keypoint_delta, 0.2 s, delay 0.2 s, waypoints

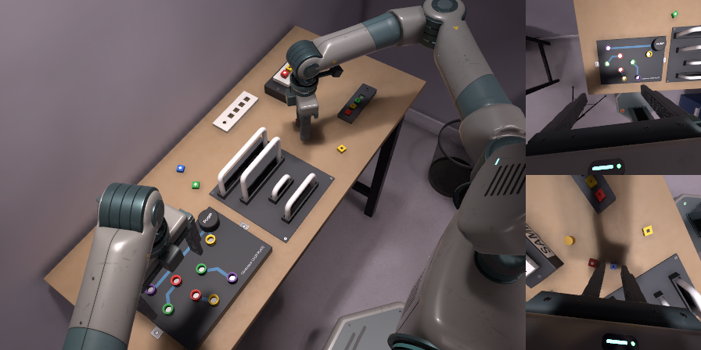R 54 1027 812, 0 100 0, 16 0 -99, 37. L -206 800 299, 0 100 0, 52 0 85, 128. Base. Camera 1065, -5 84 54, 100 6 0

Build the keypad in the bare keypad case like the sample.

R500516500500501500500501500 L500500500 B500500500
